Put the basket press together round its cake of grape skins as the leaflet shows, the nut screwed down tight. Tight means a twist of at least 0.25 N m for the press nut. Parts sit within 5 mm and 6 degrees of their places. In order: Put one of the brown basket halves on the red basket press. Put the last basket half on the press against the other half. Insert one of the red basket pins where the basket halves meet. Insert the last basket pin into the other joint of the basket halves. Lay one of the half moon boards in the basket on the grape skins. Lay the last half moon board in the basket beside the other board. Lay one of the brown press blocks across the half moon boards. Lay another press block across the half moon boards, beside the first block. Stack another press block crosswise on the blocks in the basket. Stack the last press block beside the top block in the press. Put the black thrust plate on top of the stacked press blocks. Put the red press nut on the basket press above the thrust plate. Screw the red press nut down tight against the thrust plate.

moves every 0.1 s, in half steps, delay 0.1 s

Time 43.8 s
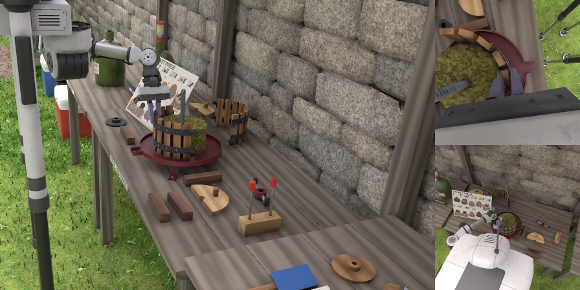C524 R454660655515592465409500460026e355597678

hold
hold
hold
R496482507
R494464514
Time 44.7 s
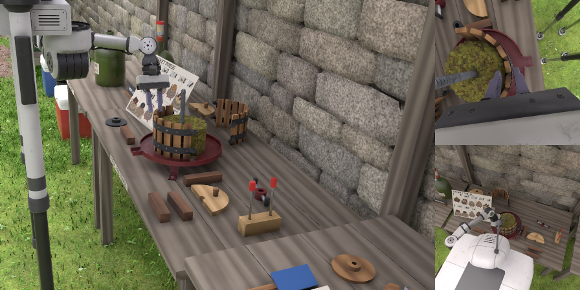C524 R455648662515594468408501460026e356590678

R555462556527502498500
R558476551532500496500
R557484543536500495500
R555488535538500493500
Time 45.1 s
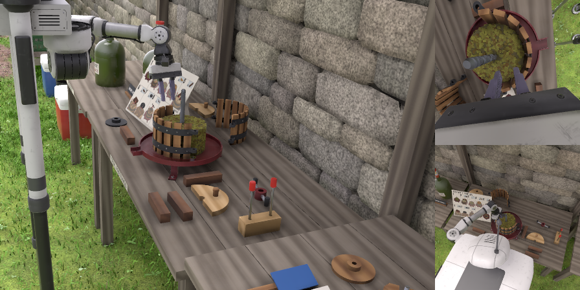C524 R467642673517598489408511462026e366581682

R555492529537500491500
R559492528534500489505
R575494525532500488500
R590498520526502490513
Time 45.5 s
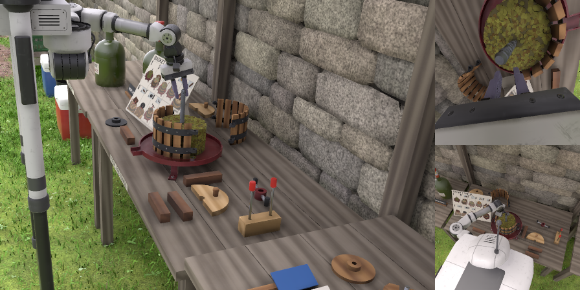C524 R480640679523596514409527467026e377575683

R598504512508506498500
R597510504490508507517
R591516497478508517500
R583520491476508524500
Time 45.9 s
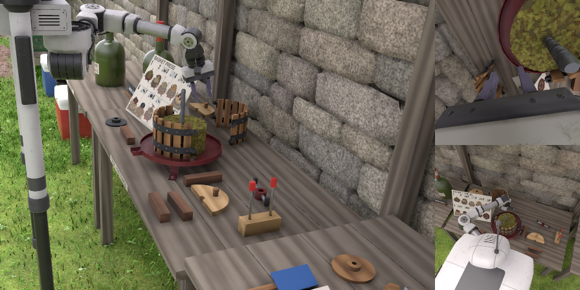C524 R500642680520598510407522471043e399577685

R584524487481506527500
R590530485487506525500
R594536486495504518500
R595540490502504512500
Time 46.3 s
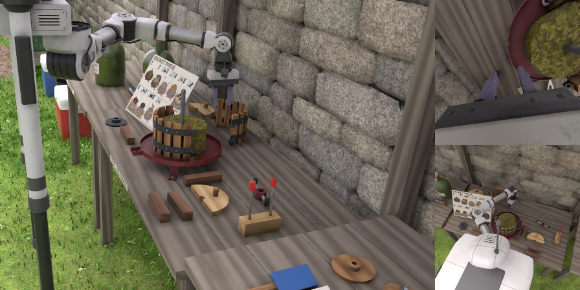C524 R519648677502600499404502473043e427582680

R594544492
R588546494
R570540497
R550532499
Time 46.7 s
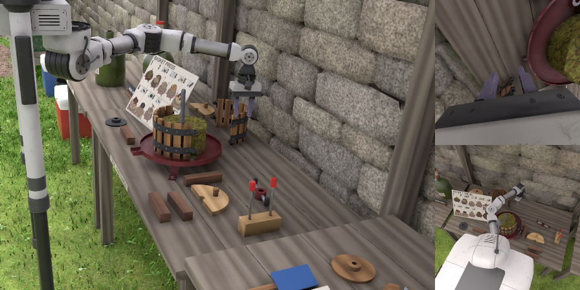C524 R537657676499600500403499475043e447589670

R532522501
R518512503
R507504502
R502502501
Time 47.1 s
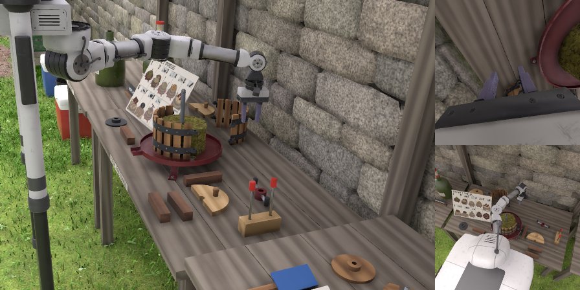C524 R542660676500600500403500475043e452591667

hold
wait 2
B502503500
B504509500
B507516501
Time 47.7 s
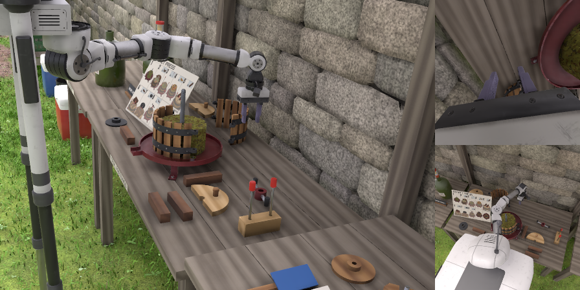C524 R542660676500600501403500475043e452592668

B510522501
B514527501
B516531501
B518535501
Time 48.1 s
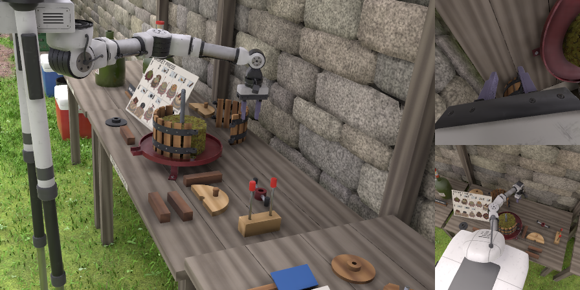C524 R542660688500600501403500474043e452592681

B519539502
B520541502
B520542502
B520542501
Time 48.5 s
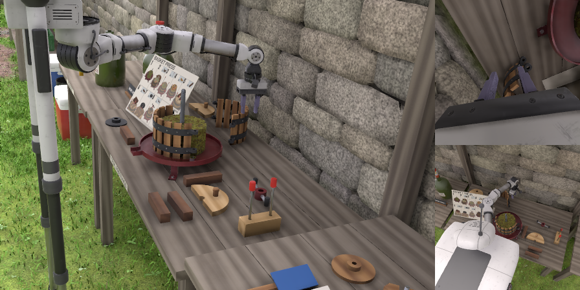C524 R543660708500600500403500474043e453592700

B520541501
B519539501
B518536502
B516533502
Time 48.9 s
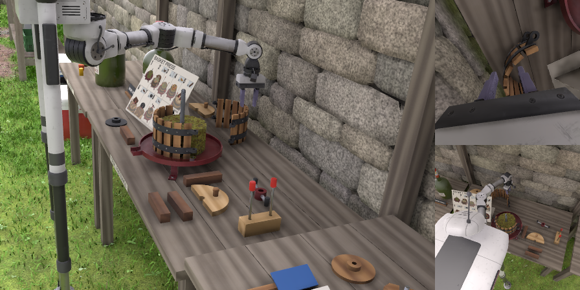C524 R543660727500600500404500473043e453592719

B514528501
B511523500
B508517501
B505510501
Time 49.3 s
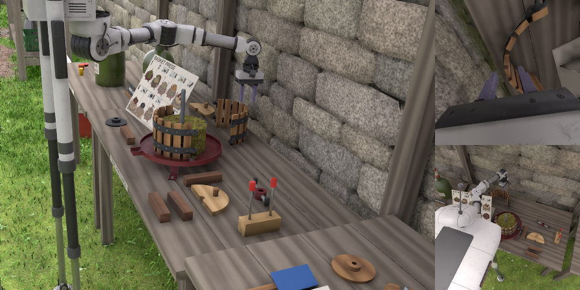C524 R543660741500600500404500473043e453592731

B502504500
hold
hold
hold
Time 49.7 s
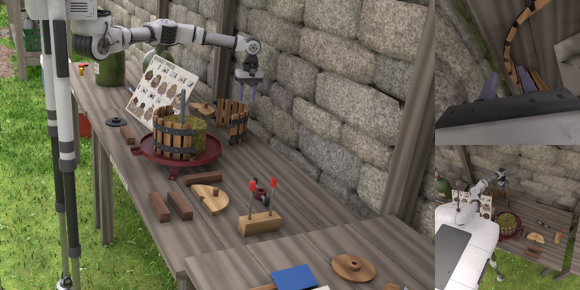C524 R543660742500600500404500473043e453592732

hold
hold
hold
R500522500500498500500
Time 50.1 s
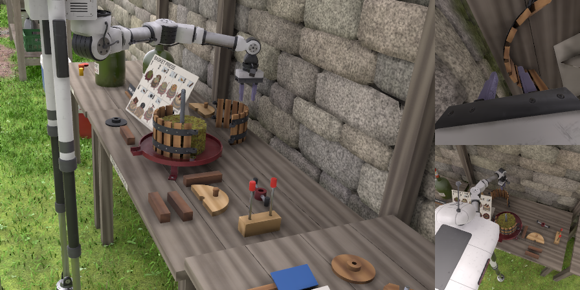C524 R543660742500600500404500473043e453592732

R502546499
R502560499498498501500
R502554499
R500540500
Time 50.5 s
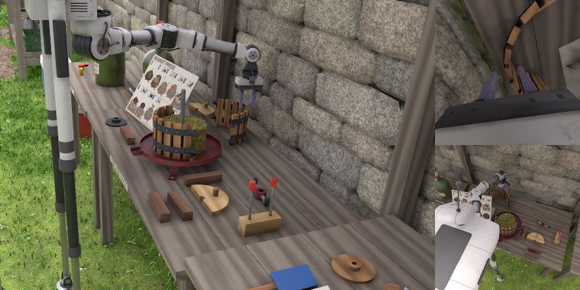C524 R543671743500600500404500472043e455597731

R500524500
R500512500
hold
hold
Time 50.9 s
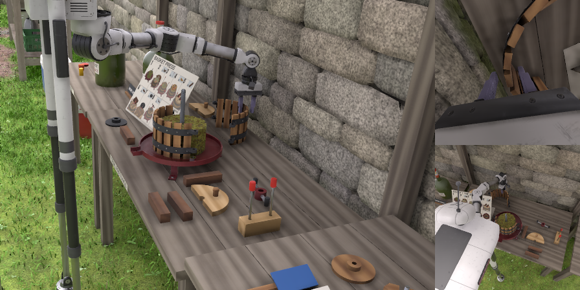C524 R543674742500600500404500472043e455599730

hold
R500500500500500500460
R500500500500500500460
R500500500500500500460
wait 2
R500500500500500500472
hold
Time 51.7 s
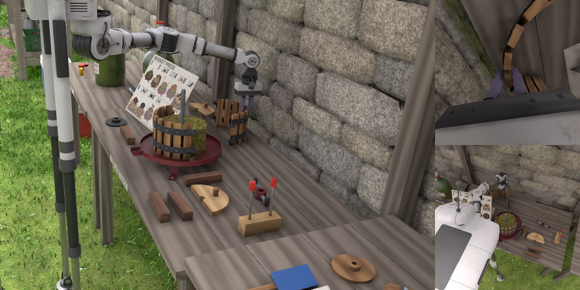C524 R543674742500600500404500472014e455599731

hold
hold
hold
R500480500
R499458498
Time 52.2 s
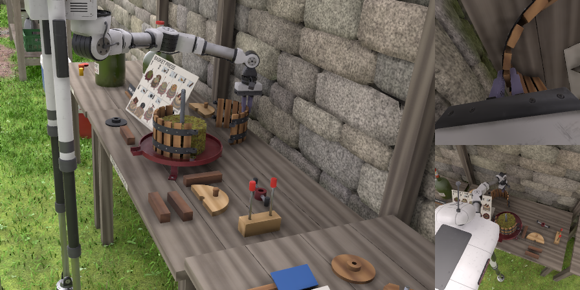C524 R543673742500600500404500472013e455599731

R495436485500498500500
R491430463
R484436436501496502500
R477448413501496502500
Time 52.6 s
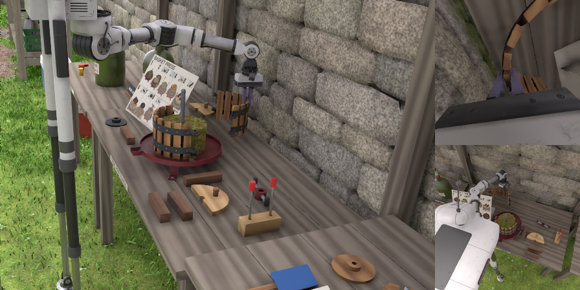C524 R542660735501600500405501470013e451591734

R471462400498494501500
R464468398498494501500
R458474398499494502500
R452476400499494502500
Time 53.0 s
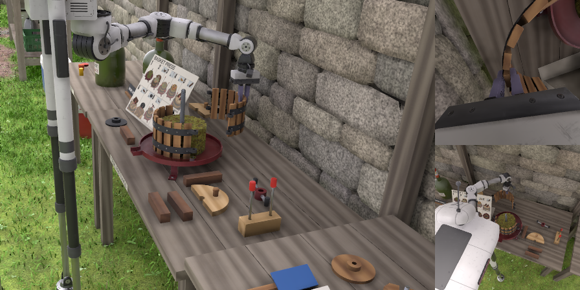C524 R535654714501600500406501466013e447584736

R445480404498492501500
R440484407498492501500
R435492411
R435500417499496502500
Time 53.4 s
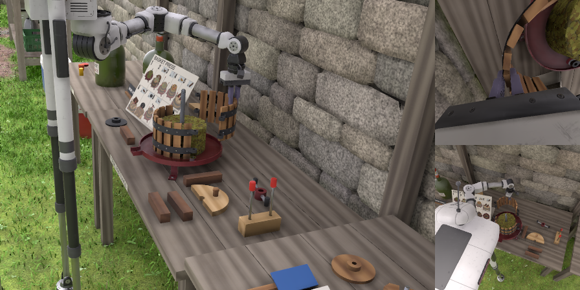C524 R523651694501600500408501461013e443580738

R443506432
R457510448500498500500
R473508466
R483504480
